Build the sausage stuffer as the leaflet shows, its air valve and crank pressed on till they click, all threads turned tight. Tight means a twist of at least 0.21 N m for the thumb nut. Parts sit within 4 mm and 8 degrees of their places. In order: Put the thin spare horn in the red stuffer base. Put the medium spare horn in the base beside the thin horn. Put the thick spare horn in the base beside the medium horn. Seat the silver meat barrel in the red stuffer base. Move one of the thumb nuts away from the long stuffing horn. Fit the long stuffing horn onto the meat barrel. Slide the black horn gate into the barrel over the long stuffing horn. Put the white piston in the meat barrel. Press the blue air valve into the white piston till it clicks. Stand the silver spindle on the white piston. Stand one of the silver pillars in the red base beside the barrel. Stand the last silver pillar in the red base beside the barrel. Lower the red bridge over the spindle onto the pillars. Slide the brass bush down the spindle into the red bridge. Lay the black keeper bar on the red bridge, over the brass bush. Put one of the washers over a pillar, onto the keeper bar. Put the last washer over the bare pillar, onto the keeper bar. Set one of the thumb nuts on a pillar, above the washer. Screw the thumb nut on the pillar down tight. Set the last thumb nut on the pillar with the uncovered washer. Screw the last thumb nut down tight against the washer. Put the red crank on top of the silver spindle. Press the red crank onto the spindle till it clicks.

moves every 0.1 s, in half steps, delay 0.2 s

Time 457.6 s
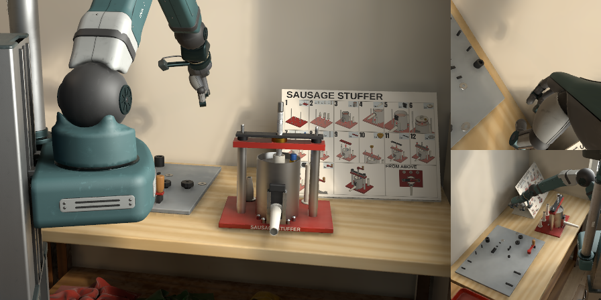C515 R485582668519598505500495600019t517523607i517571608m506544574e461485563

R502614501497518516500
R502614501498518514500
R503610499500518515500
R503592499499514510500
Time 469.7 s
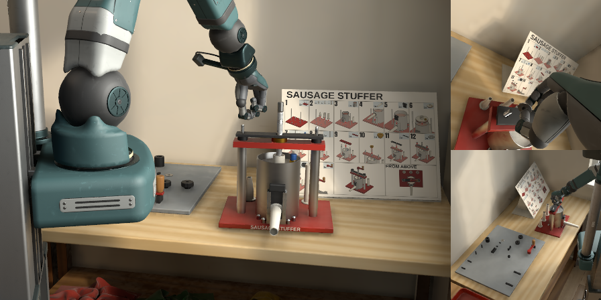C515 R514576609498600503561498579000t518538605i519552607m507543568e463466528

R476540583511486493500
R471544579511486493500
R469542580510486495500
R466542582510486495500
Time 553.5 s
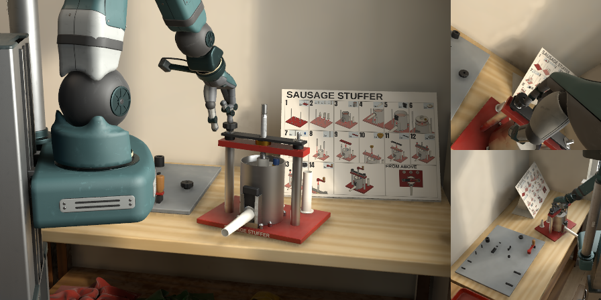C515 R497576601505600508549490586029t515517624i513580626m506543574e454462517

R497506522
R504506522
R509506519
R514506515500502500500i501502500
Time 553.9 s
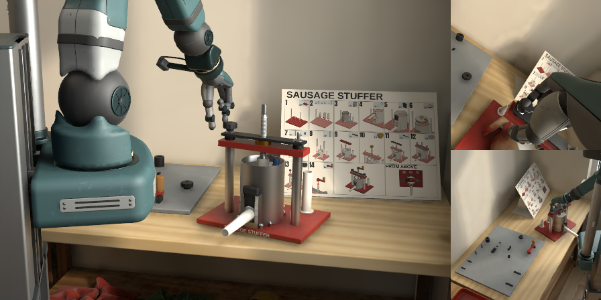C515 R496576604504600508547491588026t515517624i515573625m506543574e455463519

R518506510i501505500
R519506500497504501500i500507501
R519506491497506501500i499509501
R515506484i499508501
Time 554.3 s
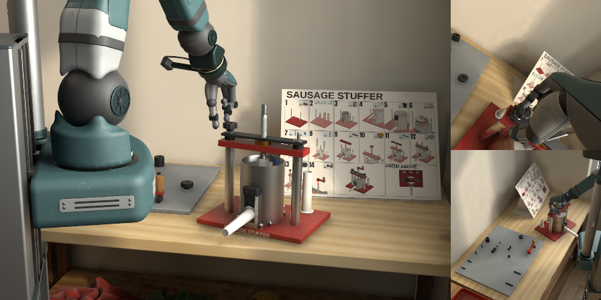C515 R498576607505600509548490587023t515517624i517568624m506543574e456463522

R508506480500504500500i498507501
R503506476i498505501
R498506474
R492506479497500501500
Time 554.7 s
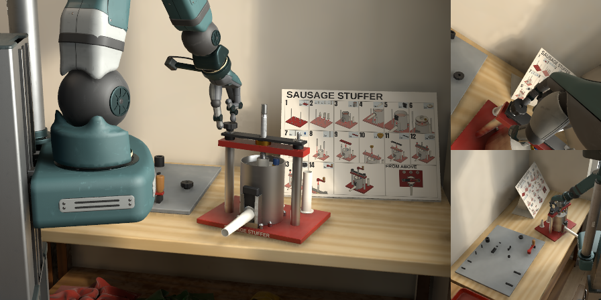C515 R501576605505600508550490586028t515518624i516578625m506543574e456463521

R486506483497498501500i499496500
R482506490497496501500i500493499
R480504498497496501500i501491499
R485504502i502490499
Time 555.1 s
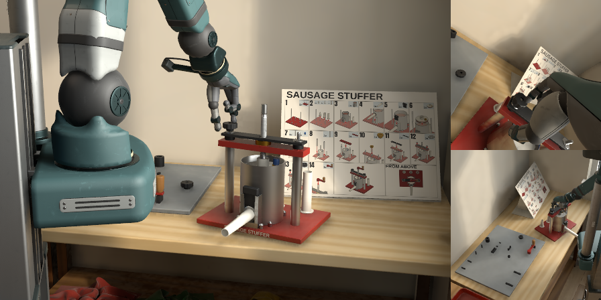C515 R499576602505599509551490586031t515517624i514585626m506543574e455463518

R492504500497498501500i502491500
R496506499i502492500
hold
Ri501493500
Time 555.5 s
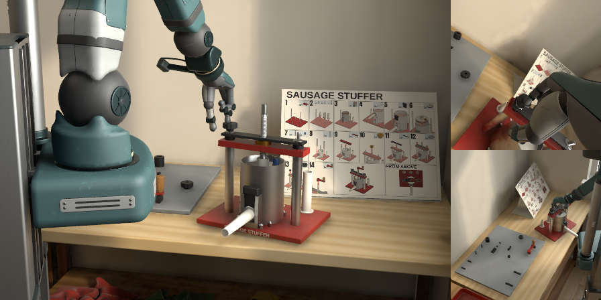C515 R497576602505600509549490587028t515517624i514579625m506543574e454462517

R498500499496498499500i501493500
R497490501494494498500
R500490506494490494500i501494499
R505494512495486490500i500501500
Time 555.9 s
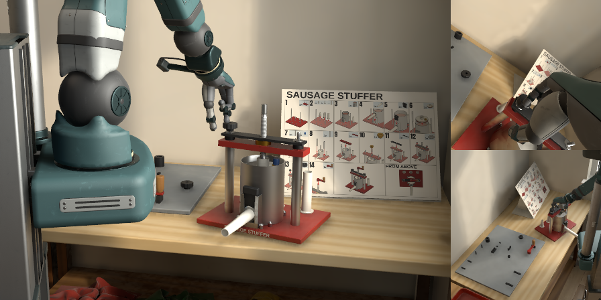C515 R497576602505600508548491587026t515517624i515574625m506543574e454462517

R506498514493484489500i500504500
R506500514493482489500
R506500514493482487500i500503500
R507500513493482487500
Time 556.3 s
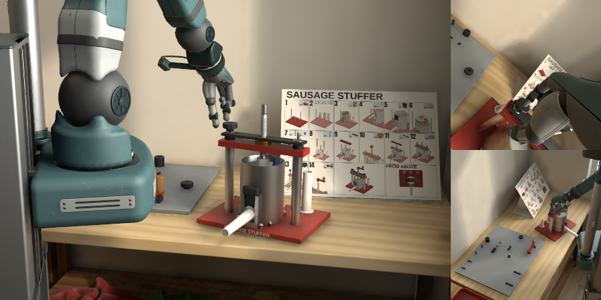C515 R498574604511599504538492592026t515518624i515574625m506543574e454463518

R507500513493482487500
R505500512493482487500
R504500514493482487500
R506500514493484487500
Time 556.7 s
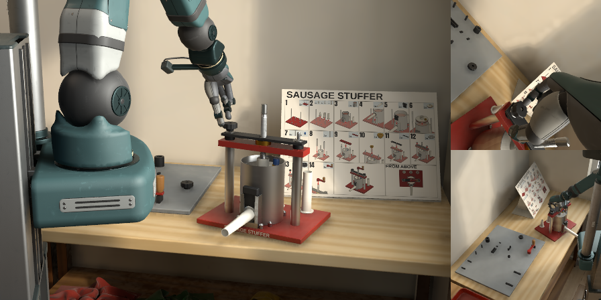C515 R499574606520598501526494596027t515518624i515576625m506543574e455463520

R506500514493484487500
R507502513493484487500
R505504512493484489500
R503510509495486490500
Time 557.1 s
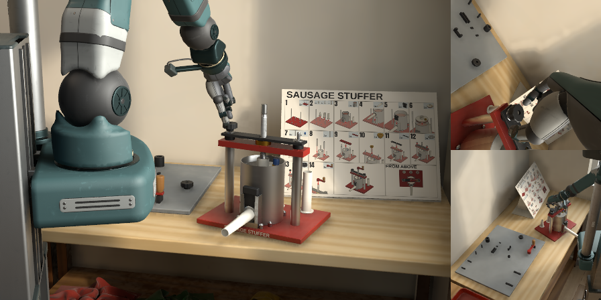C515 R501574609528596499513497599027t515518624i515576625m506543574e456464523

R503520505498490493500
R501528503499496497500
R500522500
R500510500
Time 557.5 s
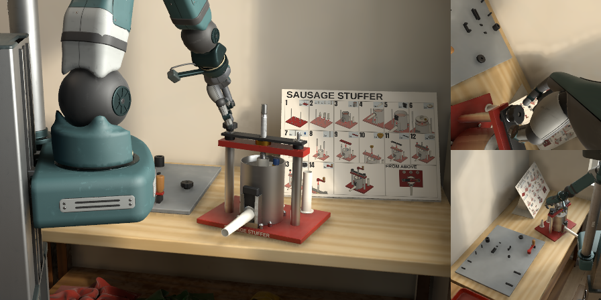C515 R502576611534594499505500600027t515518624i515576625m506543574e458464526

hold
hold
R501500498503506503500t500498500i500502500
R503500499504510508500
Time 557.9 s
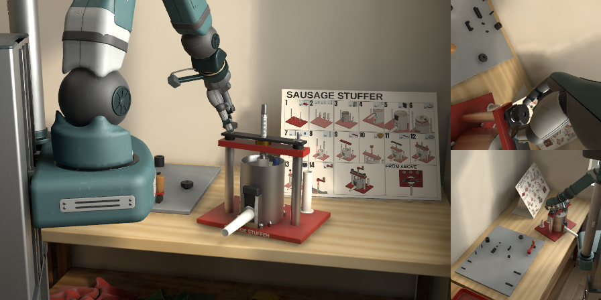C515 R502579611534594498505500600027t515518624i515576625m506543574e459465528

R503500499505514510500
R502500501505514510500
R500500500505514510500
R501498498505514510500
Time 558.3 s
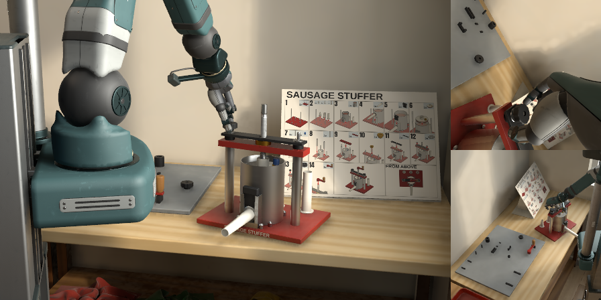C515 R502579611529596499512498599029t515516624i515578625m506543574e459465528

R501498498505514510500
R501500498505514510500
R503500499505514510500
R503500499507516511500
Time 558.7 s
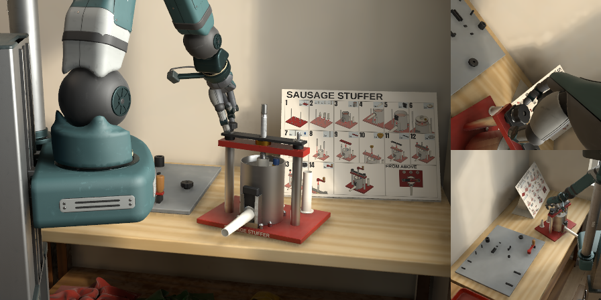C515 R502579611522598500522495597029t515516624i515578625m506543574e459465528

R503498499507516511500
R501498498505514510500
R503500499505514510500
R503500499505514510500
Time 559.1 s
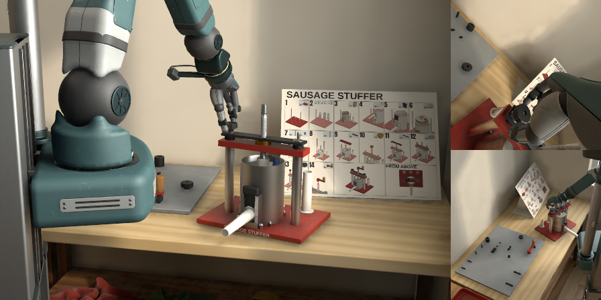C515 R502579610515599502533493594029t515516624i515578625m506543574e459465528

R503500499505514510500
R501498498506514508500
R501500498506514508500
R501500496506512508500
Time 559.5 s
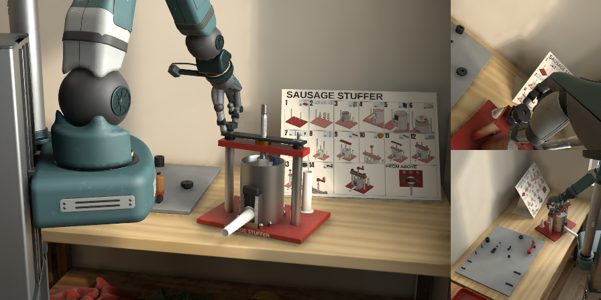C515 R502579610508600505543492590029t515516624i515578625m506543574e459465527

R497500489503508505500
R493500481
R499500477500502500500
R507500477500504500500
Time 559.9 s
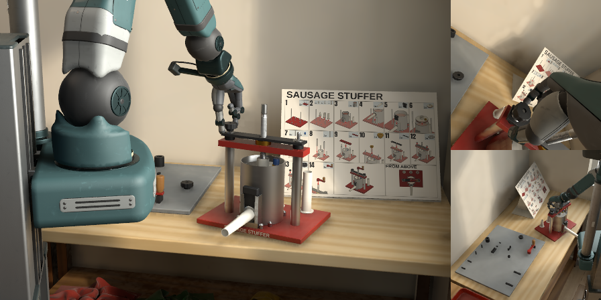C515 R502579609504600507549491587029t515516624i515578625m506543574e459465527

R510500476500506500500
R508500473i500495500
R503500471500504500500i500493500
R496500474
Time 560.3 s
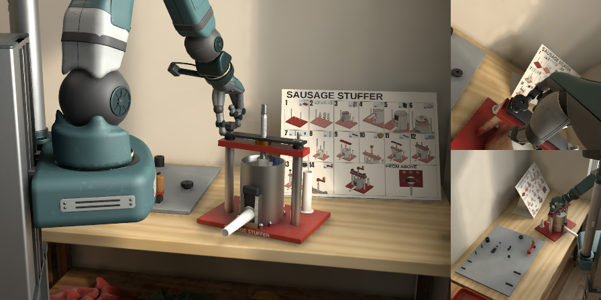C515 R503579605504600508552491585032t515516624i515583625m506543574e458464524

Ri500492500
R498502493i501493500
R499502497i501494500
hold
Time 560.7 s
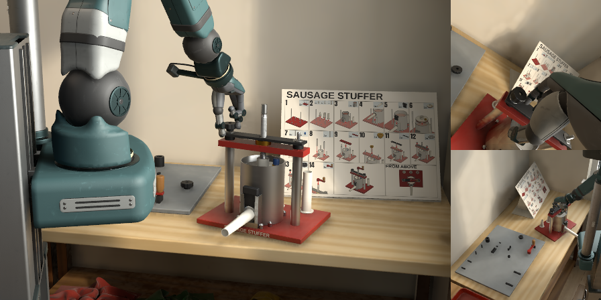C515 R502579601505600508553491584030t515516624i514579625m506543574e457463521

hold
R495500496
R490500493
R486500491500498500500i501500499
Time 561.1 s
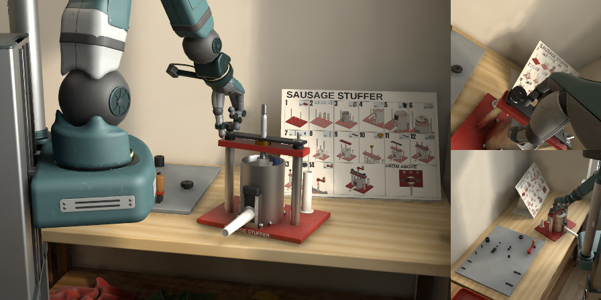C515 R502579601505600508553491584028t515515624i515575626m506543574e457463521

R485498493
R485500495500496500500i501501500
R484500499i501502500
R489500503i501503501
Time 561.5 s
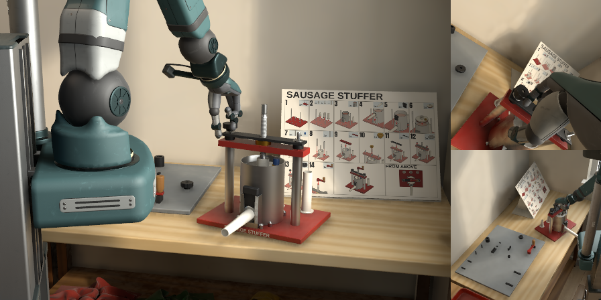C515 R500579599505600508552491585028t515516624i515574625m506543574e456463520

Ri501504500
R497500503498498499500i501505501
hold
Ri501506501
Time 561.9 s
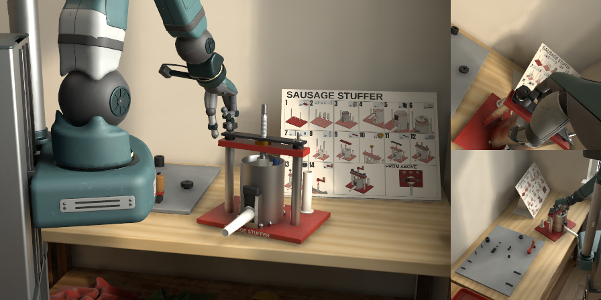C515 R498579599504600508551491585028t515516624i515575625m506543574e455463519

R499502504500500500500
R498502506i501506500
R489502507500498500500
R481502509500494500500i501507500
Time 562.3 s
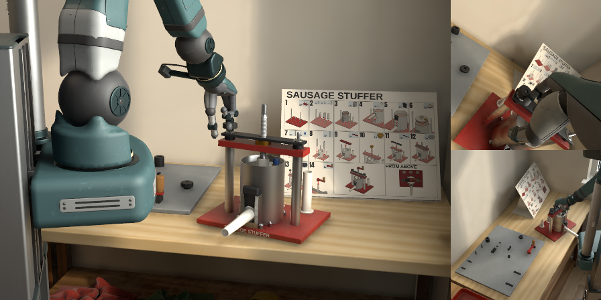C515 R498579598505600508551491585029t515516624i515576625m506543574e455463519

R479502514498492499500
R481500521498492499500i500508500
R487500527500494500500
R493502529500496500500
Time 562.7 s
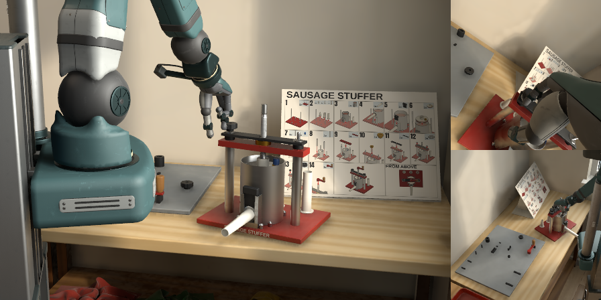C515 R495579600505600508548491587029t515516624i516577625m506543574e454463518

R501502530i499508501
R506500529500498500500
R513500525500500500500
R517500520500502500500
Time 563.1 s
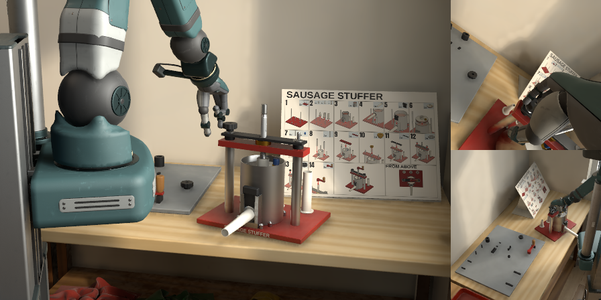C515 R494580605504600508545491589031t515516624i516580626m506543574e455463521

R521500513500504500500i500496499
R521500507500504500500i500495499
R523500501500506500500i500495499
R523500494500506500500i500497500
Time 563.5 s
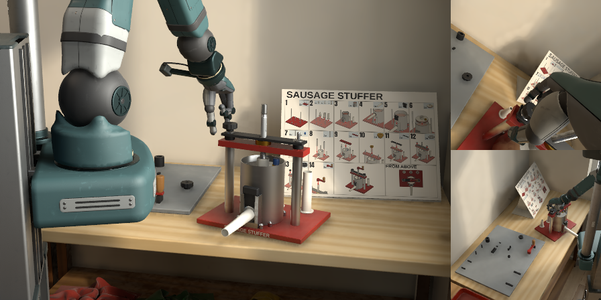C515 R497580609504600508547491588032t515516624i515582626m506543574e457464525

hold
Ri500497500
hold
R503500497i499496500
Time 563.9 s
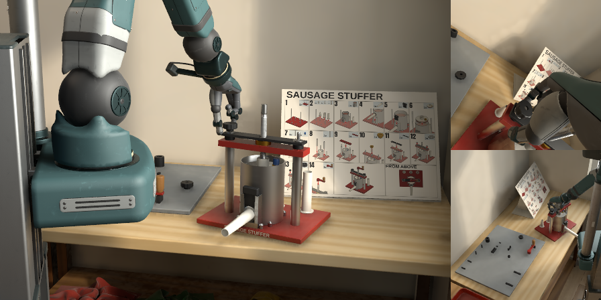C515 R500580608504600508549491587031t515515624i516581625m506543574e458464526

Ri499495500
R510498488500504500500
R514498481500506500500i500495500
R512500474500506500500
R507500471500504500500i500494500
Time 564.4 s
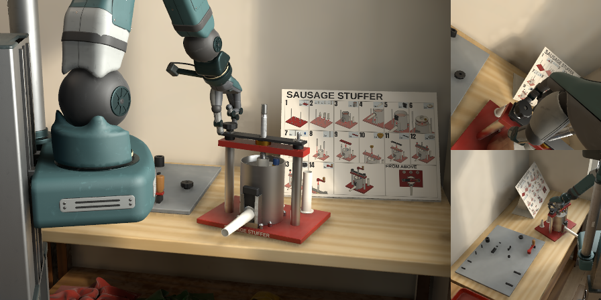C515 R501579608504600508550491586031t515515624i515580626m506543574e458464525

R501500469500504500500
R496500472i501493499
R489500476
R485500481
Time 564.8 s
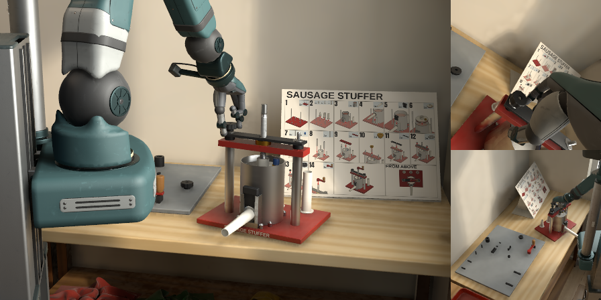C515 R503579603505600508553491584031t515515624i514579626m506543574e458464523

R481500486500498500500
R478500491500496500500i500503500
R477500499500494500500i500504501
R477500507500494500500
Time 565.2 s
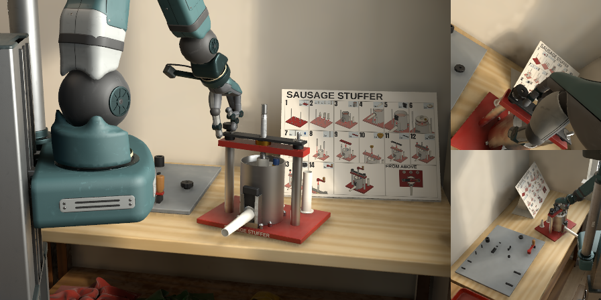C515 R500579599505600508553491584028t515515624i515574625m506543574e456463519

R479500512500494500500
R481500519500492500500i500503500
R486502525i500504500
R491502529499494502500i500506500
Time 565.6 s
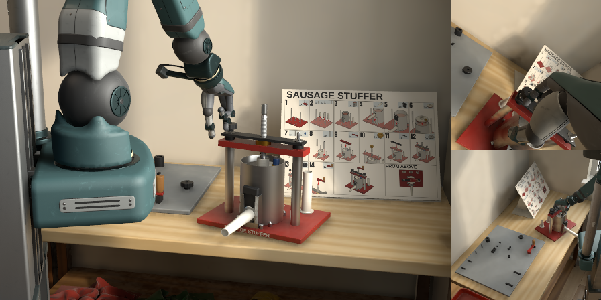C515 R496579599504600508550491586028t515516624i515576625m506543574e454463519

R499502531
R505502531i500509500
R513502527500500500500
R519500520i499509500
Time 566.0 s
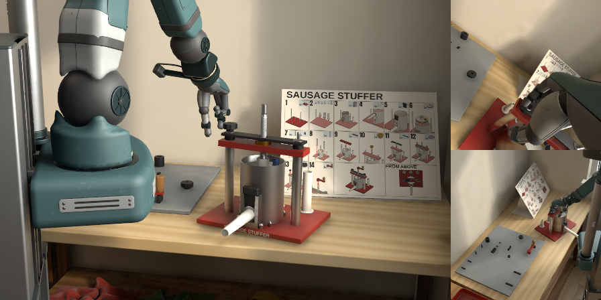C515 R494579604504600508546491588027t515516624i516573625m506543574e455463521

R523500513500502500500i499507500
R525500508500504500500
R525500499500506500500i499500500
R523500494500506500500i500496500
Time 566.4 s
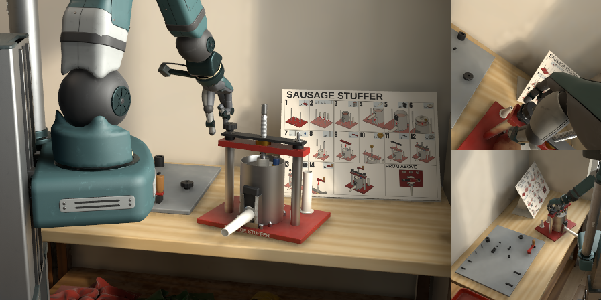C515 R497580608504600507546491588032t515516624i516583625m506543574e457464525

R514500494i500494500
hold
Ri500495500
hold
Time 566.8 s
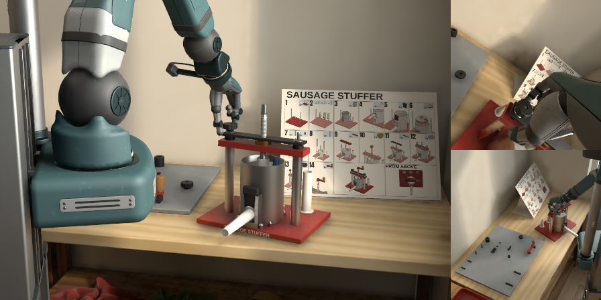C515 R501580608504600507549492587032t515515624i515582625m506543574e459464526

R501498496i500495500
R507498492500502500500
R511498485500504500500i500494500
R509498478500506500500
R506500473500506500500i500494500
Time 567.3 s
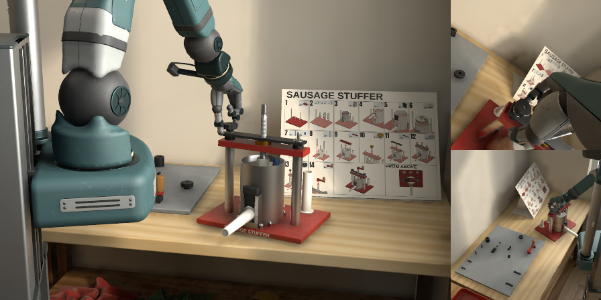C515 R502580608504600507550492586031t515515624i515580625m506543574e458464525

R501500471i501493500
R494500471500502500500
R489500476i501493500
R483500480
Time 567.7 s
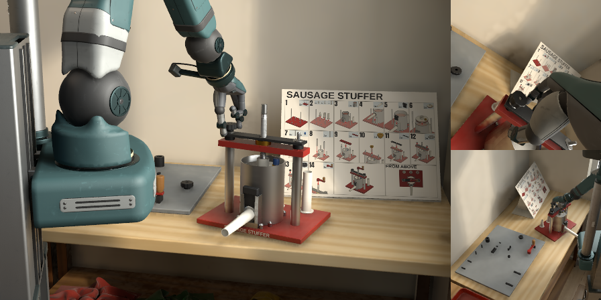C515 R503579603505600507553491585031t515515624i514580626m506543574e458464523

R479500485500498500500
R478500491500496500500
R477500499500494500500i500502500
R477500507500494500500i500504500
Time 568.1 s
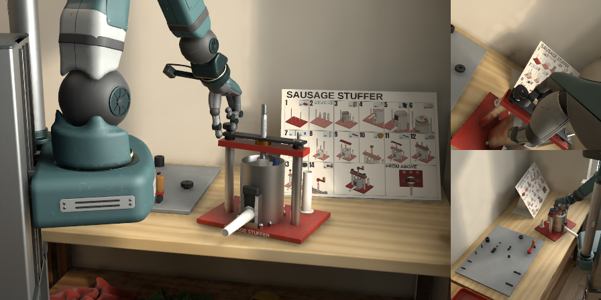C515 R500579599504600508553491585028t515515624i515574626m506543574e456463519

R479500512500494500500i500504500
R482500517500494500500i500504500
R487500523500494500500i500505500
R491502529500494500500i500506500
